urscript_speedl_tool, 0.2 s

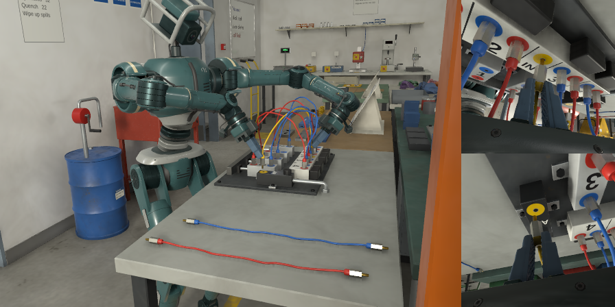R 89 353 1302, 52 82 -21, 36 1 93, 11. L 310 367 1476, -66 75 -11, 16 0 -99, 10. Base. Camera 469, -1 26 97, 100 3 0

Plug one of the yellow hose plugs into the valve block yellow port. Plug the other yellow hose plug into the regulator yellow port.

speedl(in_tool([0.000, 0.000, 0.000, 0.00, 0.00, 0.00]), a=5) # right
rq_move(254) # right
speedl(in_tool([0.031, -0.001, 0.035, 0.00, 0.00, 0.00]), a=5) # left
rq_move(254) # left
set_base([0.000, 0.000, 0.00])
